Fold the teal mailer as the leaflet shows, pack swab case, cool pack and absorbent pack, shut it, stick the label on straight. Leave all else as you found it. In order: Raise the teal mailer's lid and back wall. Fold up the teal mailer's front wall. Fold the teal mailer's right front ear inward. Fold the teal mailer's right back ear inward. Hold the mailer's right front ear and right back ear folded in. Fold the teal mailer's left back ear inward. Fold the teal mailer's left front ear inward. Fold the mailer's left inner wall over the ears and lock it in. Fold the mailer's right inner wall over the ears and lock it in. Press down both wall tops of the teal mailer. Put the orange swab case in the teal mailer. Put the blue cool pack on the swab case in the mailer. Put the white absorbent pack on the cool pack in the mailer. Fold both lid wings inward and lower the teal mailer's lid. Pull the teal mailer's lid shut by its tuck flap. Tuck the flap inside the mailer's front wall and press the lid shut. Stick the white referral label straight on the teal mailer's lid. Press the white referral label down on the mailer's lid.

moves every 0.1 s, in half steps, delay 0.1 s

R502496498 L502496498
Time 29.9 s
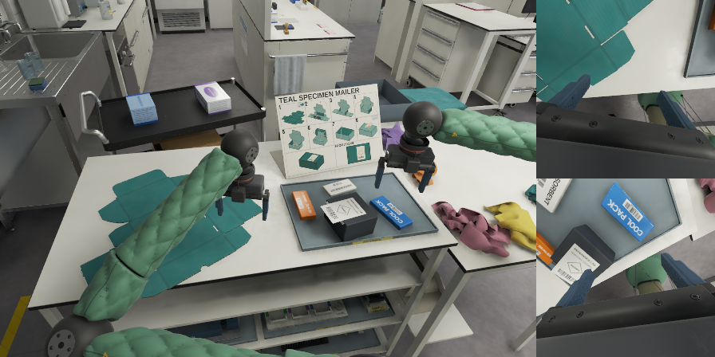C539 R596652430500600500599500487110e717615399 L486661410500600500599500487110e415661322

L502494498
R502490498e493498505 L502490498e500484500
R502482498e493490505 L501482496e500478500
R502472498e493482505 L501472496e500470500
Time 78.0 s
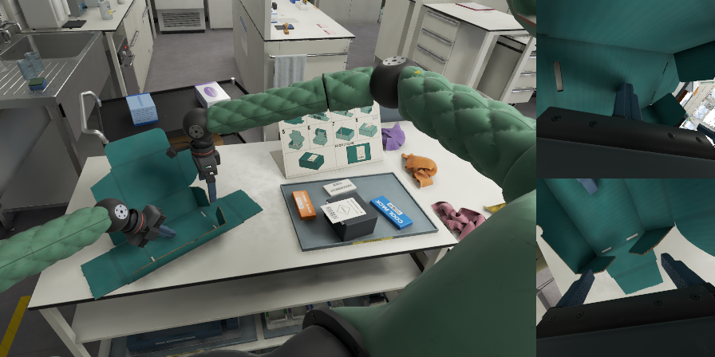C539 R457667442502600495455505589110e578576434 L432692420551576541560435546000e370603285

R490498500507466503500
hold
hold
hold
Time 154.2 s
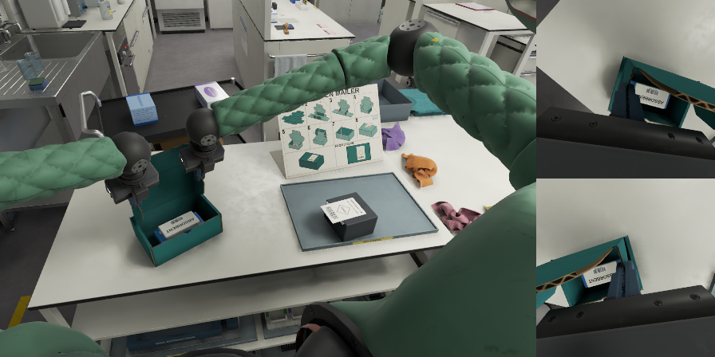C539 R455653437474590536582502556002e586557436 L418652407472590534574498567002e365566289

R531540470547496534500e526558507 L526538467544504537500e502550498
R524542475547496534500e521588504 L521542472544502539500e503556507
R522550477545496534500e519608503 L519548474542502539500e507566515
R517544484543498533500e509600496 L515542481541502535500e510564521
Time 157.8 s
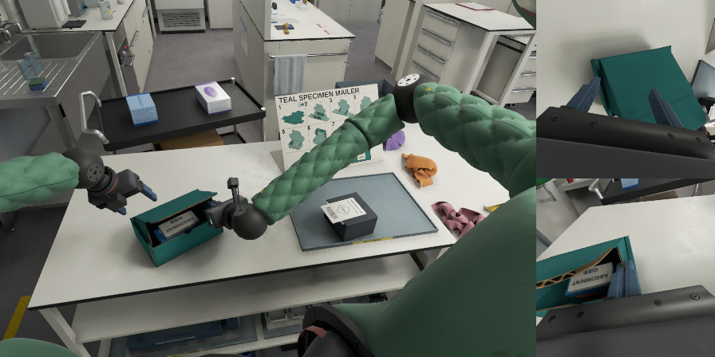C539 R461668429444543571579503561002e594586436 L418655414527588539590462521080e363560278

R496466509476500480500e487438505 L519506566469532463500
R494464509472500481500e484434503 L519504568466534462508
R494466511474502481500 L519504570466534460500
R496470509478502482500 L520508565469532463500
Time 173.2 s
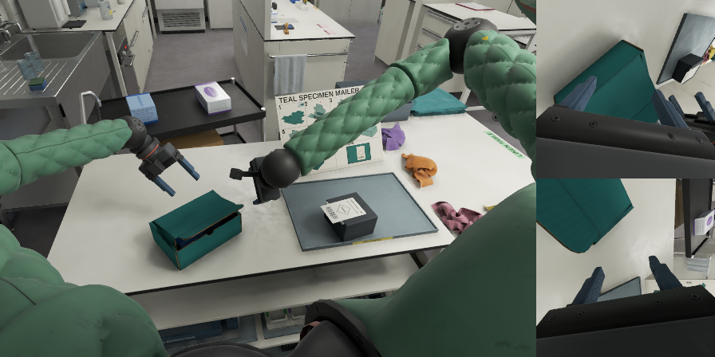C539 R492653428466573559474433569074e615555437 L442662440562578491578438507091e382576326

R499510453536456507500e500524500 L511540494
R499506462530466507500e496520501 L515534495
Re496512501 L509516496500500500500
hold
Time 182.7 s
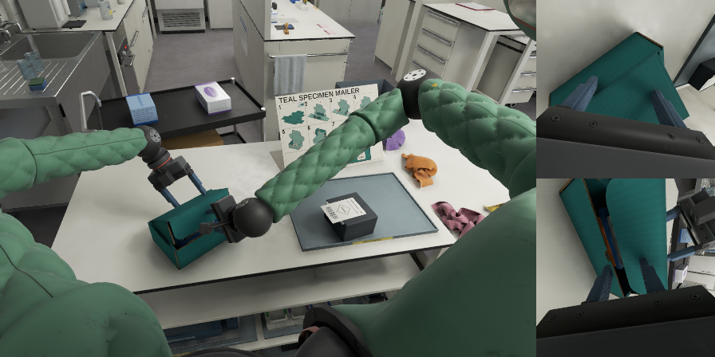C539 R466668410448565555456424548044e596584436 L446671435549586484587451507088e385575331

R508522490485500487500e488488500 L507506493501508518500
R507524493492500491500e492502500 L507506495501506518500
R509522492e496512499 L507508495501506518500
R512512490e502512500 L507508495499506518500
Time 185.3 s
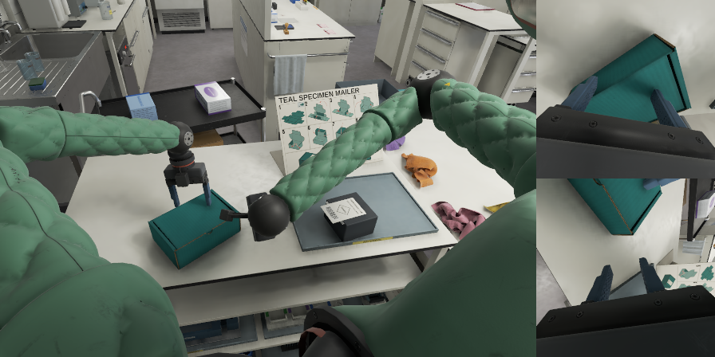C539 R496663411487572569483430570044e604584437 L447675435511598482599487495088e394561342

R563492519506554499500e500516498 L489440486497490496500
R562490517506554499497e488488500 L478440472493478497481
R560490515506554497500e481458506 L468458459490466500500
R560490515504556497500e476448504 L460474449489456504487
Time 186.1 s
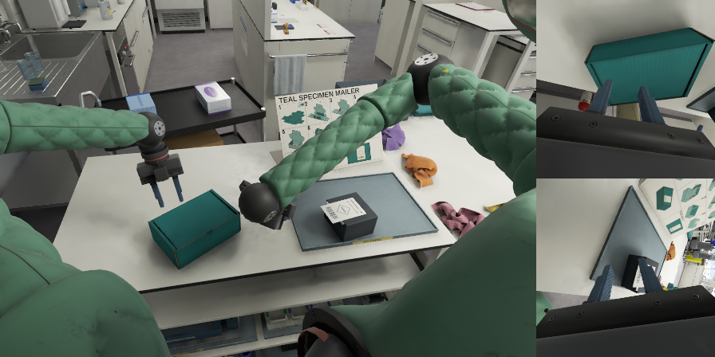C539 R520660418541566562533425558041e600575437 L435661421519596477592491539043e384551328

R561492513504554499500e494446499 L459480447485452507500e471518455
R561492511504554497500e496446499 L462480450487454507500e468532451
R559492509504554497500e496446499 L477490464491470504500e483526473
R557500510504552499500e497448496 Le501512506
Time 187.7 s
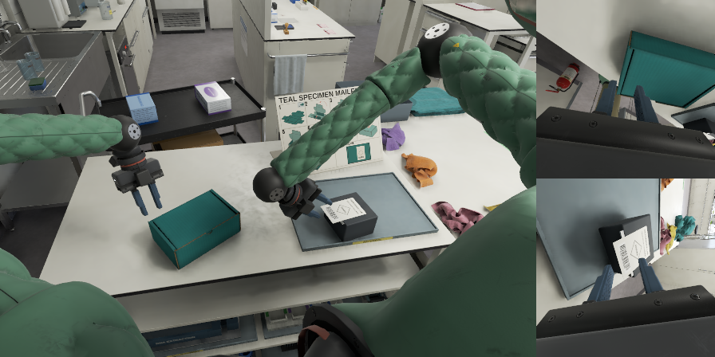C539 R545668424573563528559422523041e603558437 L426658410523594474573501568030e376551315

R523516506
R523516504500498502500
R519510503500498502460
R513502502500500500460
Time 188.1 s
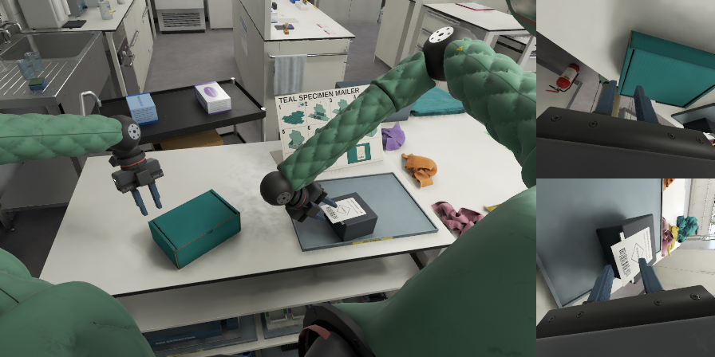C539 R549671425572563528559423523041e606560438 L426658410523594475573501568030e376551315

R506494501500500500460
R506490499500500500479
R508492500
R508498500
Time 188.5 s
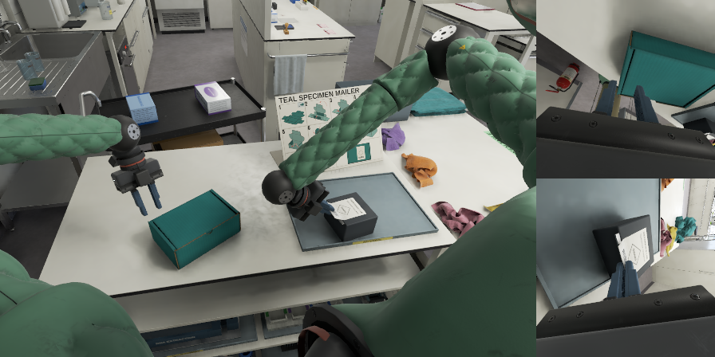C539 R550670426573562529558422523001e607559438 L426658410523594475573501568030e376551315

R506500501
hold
R506498499
R506494499
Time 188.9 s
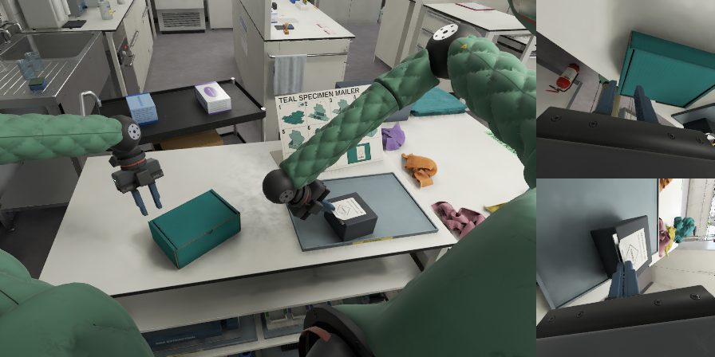C539 R550669426573562529558422523000e608558438 L426658410523594475573501568030e376551315

R508486500
R511474502
R515462503e506476497
R515452503
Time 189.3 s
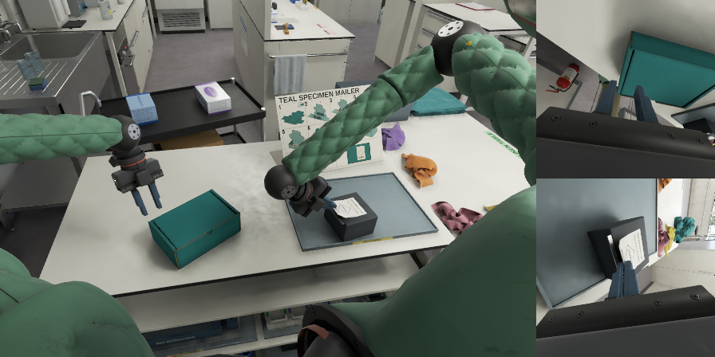C539 R552666426572563528559423523000e610557437 L426658410523594475573501568030e376551315

R511442502
R508432500
R504430499
R499432496
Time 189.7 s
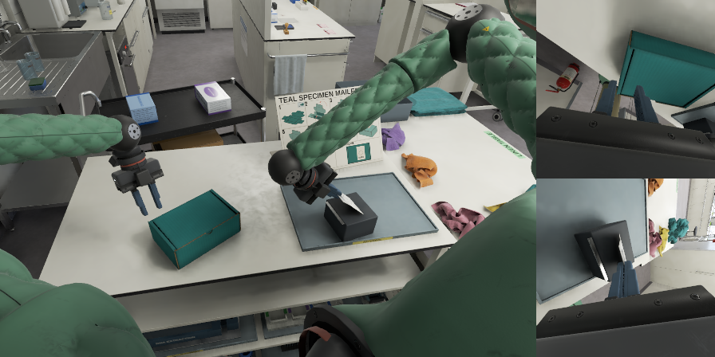C539 R553654427572563528559423523000e615548436 L426658410523594475573501568030e376551314

R497450496e499472496
R500474498
hold
hold
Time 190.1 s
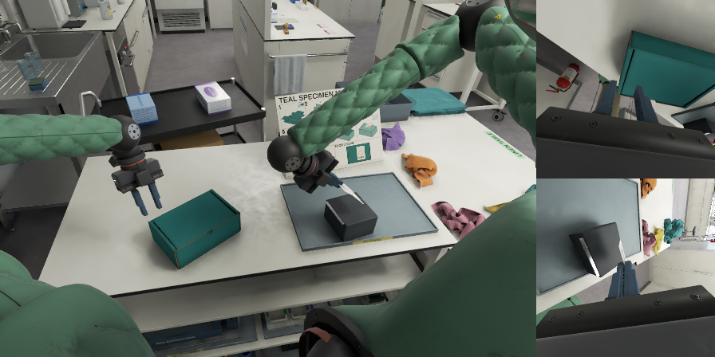C539 R552646427572563528559423523000e617542435 L426658410523594475573501568030e376551314

hold
hold
R467500498502478500500
R429500499502456500500
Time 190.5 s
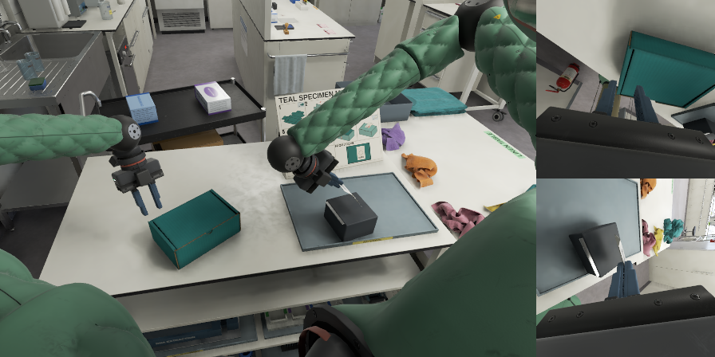C539 R552646427572563529559422524000e617542435 L426658410523594474573501568030e376551315

R406500497502444500500
R404500500502444500500e407486493
R408500499504444499500
R408500499504444501500
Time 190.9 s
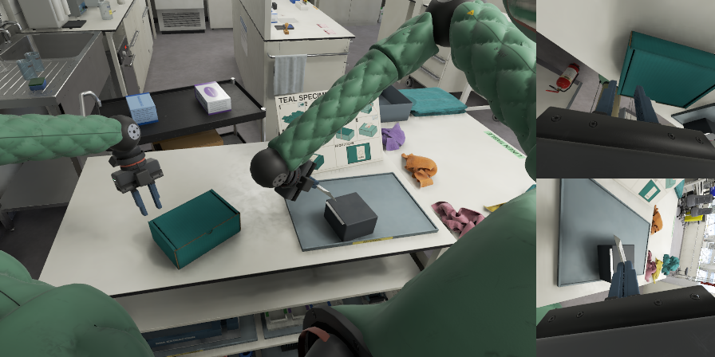C539 R533646427556562555545422543000e601540435 L426658410523594474573501568030e376551315

R410500497502444502500
R410500497502444500500e437486488
R409500495502444500500e438482485
R403500494502444502500e442486484
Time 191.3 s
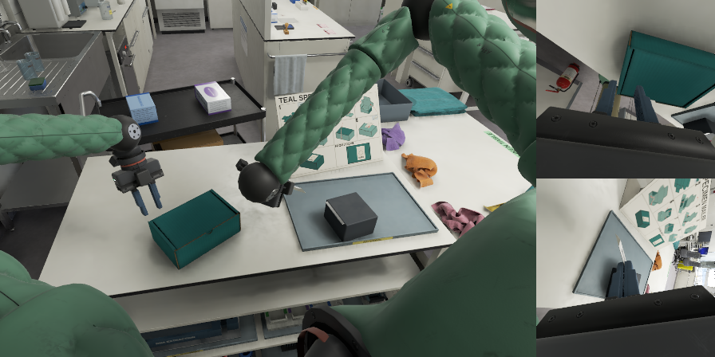C539 R513647427530561574524420555000e587535432 L426658410523594474573501568030e376551315

R405500493502444502500e457488488
R407500493502444500500e477512498
R405498492502444500500e495528507
R407500491502444502500e493530505
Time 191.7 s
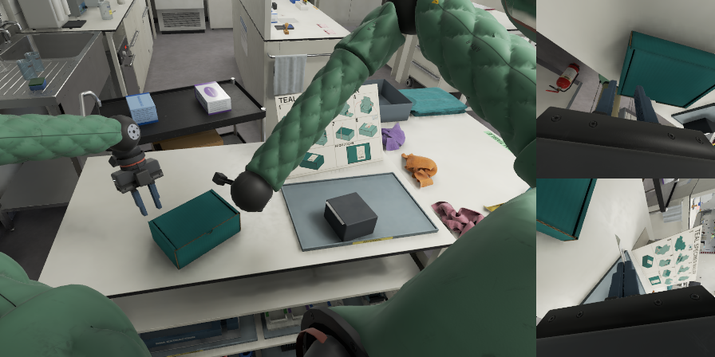C539 R493647426499559580501420559000e577532429 L426658410523594475573501568030e376551315

R406500489502444502500e506538511
R406500487502442500500e508536511
R406502487502442500500e501524506
R408500487502446502500e486508499
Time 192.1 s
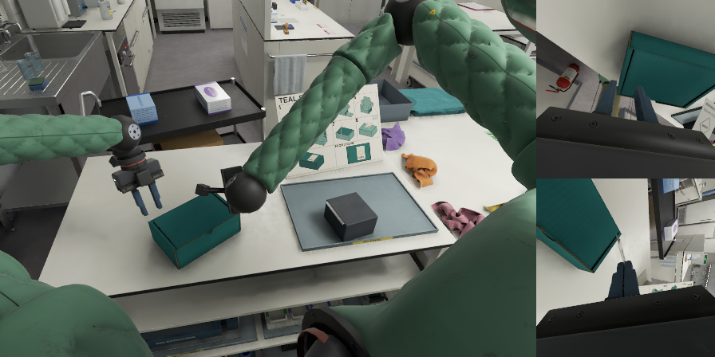C539 R473648424468558574477419554000e578538431 L426658410523594474573501568030e376551315

R420518485502452502500e489532504
R439534487500462502500e507568515
R466530494500476500500e513568516
hold
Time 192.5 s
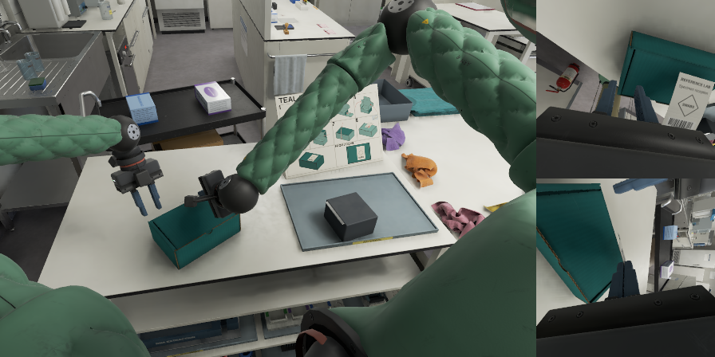C539 R456654421446557561461418542000e577546432 L426658410523594475573501568030e376551315

hold
hold
hold
hold
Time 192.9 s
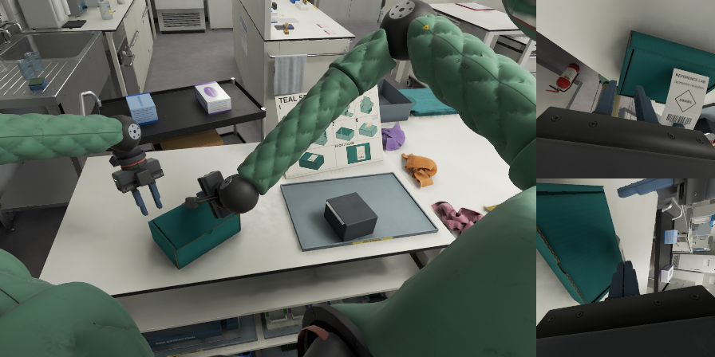C539 R457653421445557561461418542000e578546433 L426658410523594475573501568030e376551315

R504504499498500502500
R507508497 L505498503
R507512497 L513500514
R506512497 L521502525
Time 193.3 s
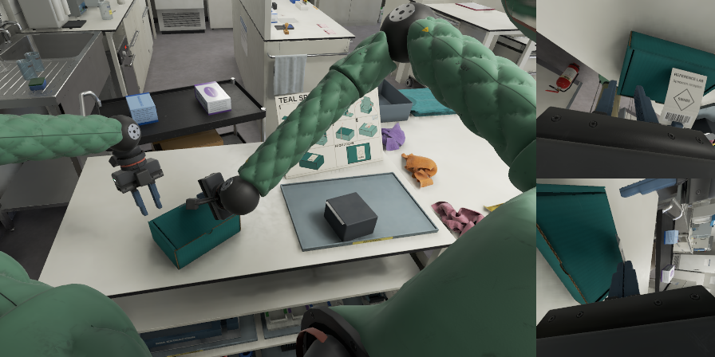C539 R457655421444557560462418543000e578548433 L426658410523594475573501568030e376551315

R511516492 L524506532
R515520485 L524508532
R517524483e496526503 L529510533
R515528483 L533510533502502500500
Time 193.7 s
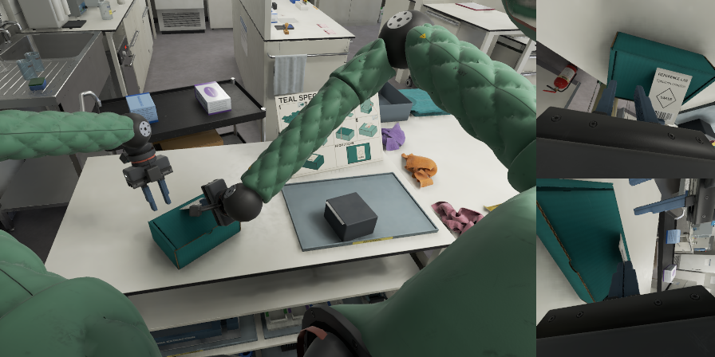C539 R459659419444557560462418543000e579551434 L431660417523594474573501568030e380553321

R513530485e507552507 L541516533e533522557
R512530488e520572510 L545522532e535526558
R511528494e518562507 L551524531e538526560
R507524495 L550524529
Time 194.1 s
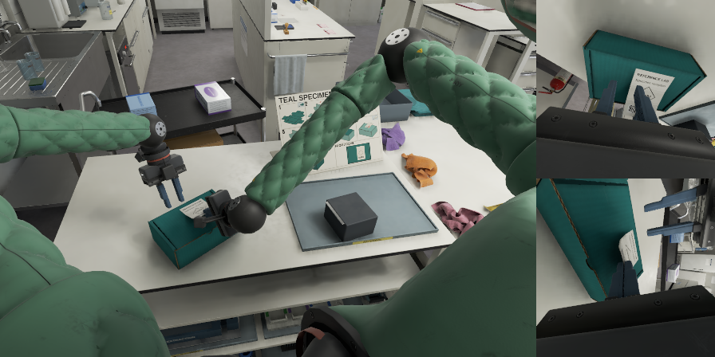C539 R461666416445557560462418543000e580560435 L439665424523594474574500567030e385555330

R505516495 L548524528
R503514495 L545526524
L528524517
R502500498 L513520506
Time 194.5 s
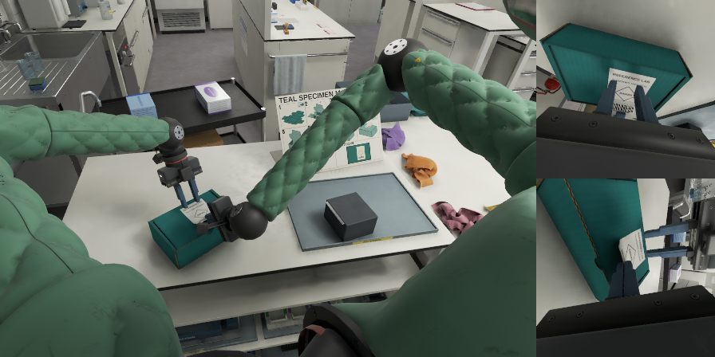C539 R461670416444557560462418543000e581566435 L448671430523594475574500567030e391560339

L504518497
R502496498500498500510 L502512498e514518518
R504496497500498500509
R504494499 L502508500
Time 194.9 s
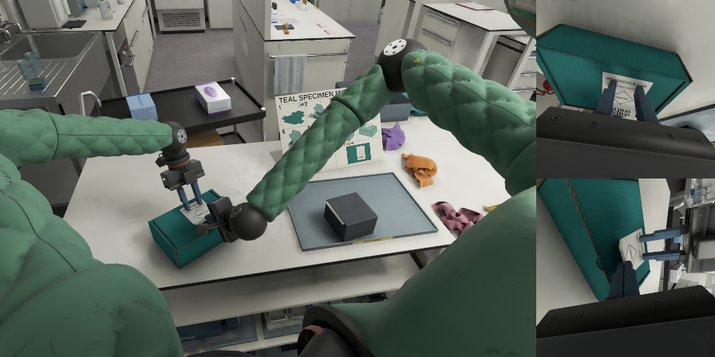C539 R461670416445558560461418543000e581566435 L448673430523594475574500567030e392562340

R504496497
hold
R504494497
hold
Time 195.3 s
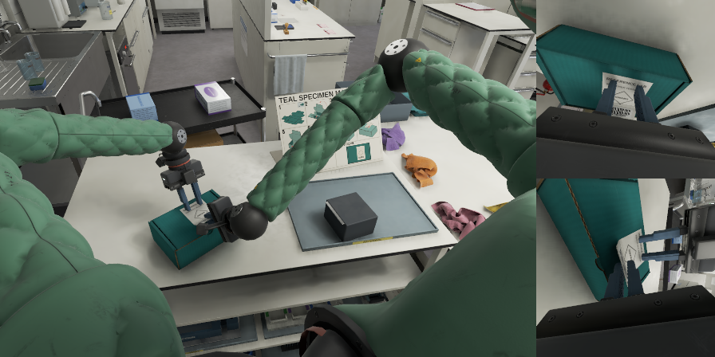C539 R461670416444557560461418542008e581566435 L448673430523594475574500567030e392561341

R506494497
R507492495
R515484485
R526474475
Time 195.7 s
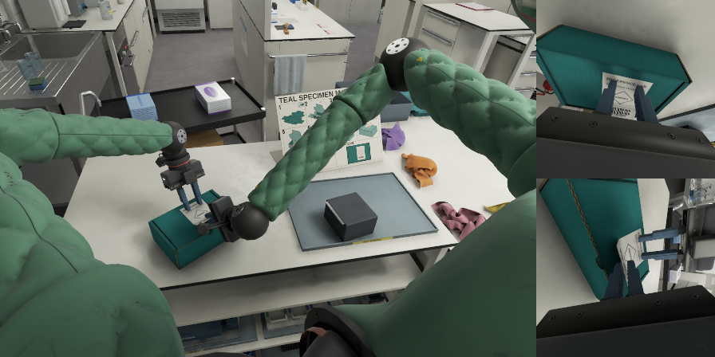C539 R462669415444557560461418542008e581565435 L448673430523594475574500567030e392561341

R540462462e514480501
R542458455e514476501
R531470468
hold
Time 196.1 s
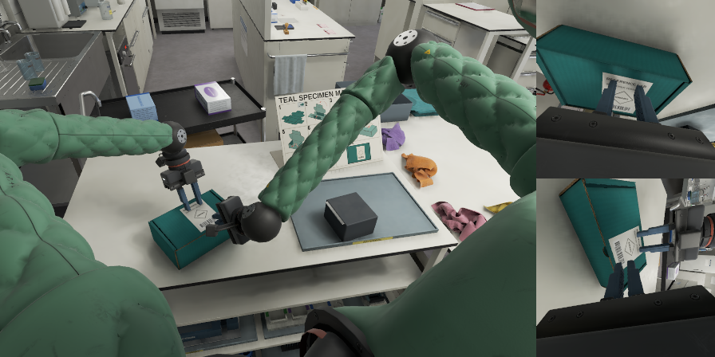C539 R469662407444557560461418542008e585561436 L448673430523594475574500567030e392562341

hold
hold
hold
hold
R530480509500500500508 L502496498
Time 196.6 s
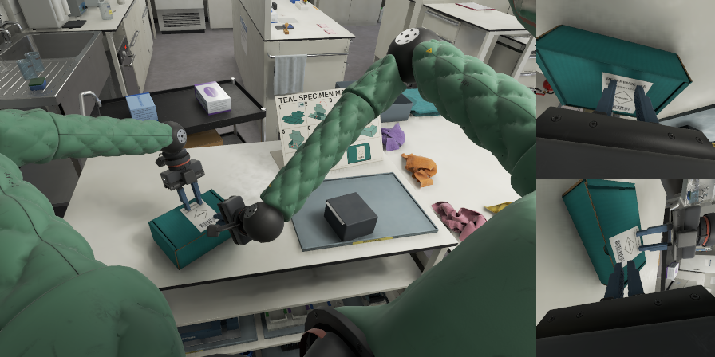C539 R470661407444557560461418542008e585560436 L448673430523594475574500567030e392562341

R557464520500500500516e562468507 L505488495
R572454527e583462507 L527488472
R571454521500500502510e580464503 L546492453
R571454519e592478503 L537500458
